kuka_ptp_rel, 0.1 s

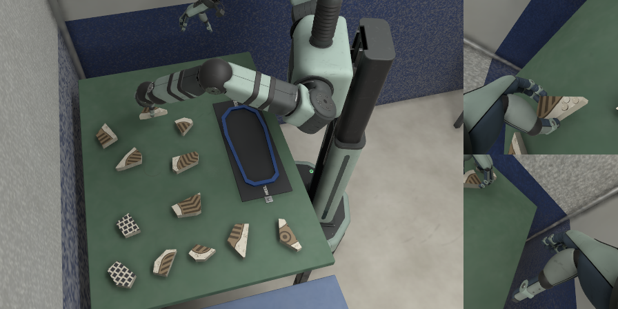R joints 156 44 44 127 58 -2 -15, 459 -219 212, -1 0 -100, 100 0 -1, 81, tips 13 -10 103, 18 89 104, 3 90 105, -11 90 102. L joints 121 4 17 77 -14 -22 -48, 603 46 70, 0 0 -100, -53 85 0, 40, tips 13 -13 104, 20 -65 105, 5 -66 105, -8 -36 47. Torso joints 710. Base. Camera 248 1008 1178, 4 -58 -81, -100 -7 0

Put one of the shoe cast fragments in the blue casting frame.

R: PTP_REL {A1 -0.08, A2 -0.02, A3 -0.03, A4 -0.03, A5 -0.05, A6 0.06, A7 -0.02}
L: PTP_REL {A1 2.55, A2 0.69, A3 1.57, A4 6.05, A5 4.97, A6 6.00, A7 4.53}
L: GRIP(25.4)
